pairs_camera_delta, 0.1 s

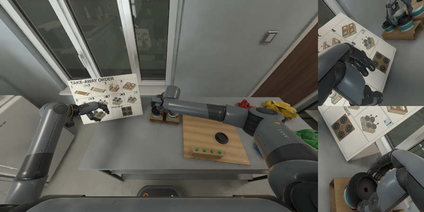R -15 17 725, 0 66 75, -68 -55 48, 55, tips 16 10 124, 27 81 125, 6 83 125, -13 41 60. L -341 59 641, 21 54 81, -60 73 -33, 44, tips 17 -17 124, 26 -77 124, 6 -77 124, -15 -77 121. Base. Head 0 49. Camera 654, 0 -66 -75

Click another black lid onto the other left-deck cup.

R: position x=+0 y=-1 z=-1 grip=+6 thumb thumb_x=+1 thumb_y=-1 thumb_z=+0 index index_x=+0 index_y=+5 index_z=+0 middle middle_x=+0 middle_y=+2 middle_z=+0 ring ring_x=+0 ring_y=-1 ring_z=+6 | L: position x=+0 y=+0 z=+0 grip=+1 thumb thumb_x=+0 thumb_y=+0 thumb_z=+0 index index_x=+0 index_y=+1 index_z=+0 middle middle_x=+0 middle_y=+1 middle_z=+0 ring ring_x=+0 ring_y=+0 ring_z=+0 | base forward=+0 left=+0 turn_left=+0.0 | head pan=-0.1 tilt=+0.0
